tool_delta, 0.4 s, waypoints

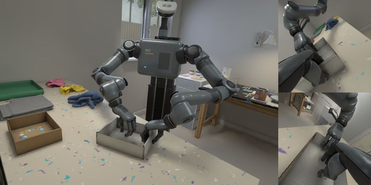R -30 426 697, 0 100 0, 87 0 -50, 27, tips 16 19 125, 25 63 125, 6 63 124, -14 63 121. L 88 449 668, -13 99 4, 92 14 -37, 11, tips 16 -34 122, 25 -61 124, 6 -62 124, -14 -64 120. Base. Camera 482, 2 31 95, 100 -7 0

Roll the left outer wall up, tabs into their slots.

R475564456531500506489t501510498i500501500m500500500r500500500 L499502505500501500490t503478491i499515494m500509496r500503499 B500500500
